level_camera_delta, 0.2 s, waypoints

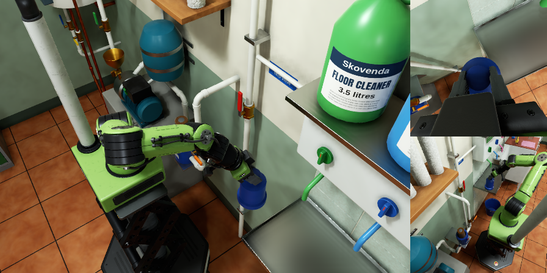R 110 899 642, 53 83 17, 30 1 -95, 39. Camera 1371, -3 74 67, 100 5 0

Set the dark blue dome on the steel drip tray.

R529528470500507499490
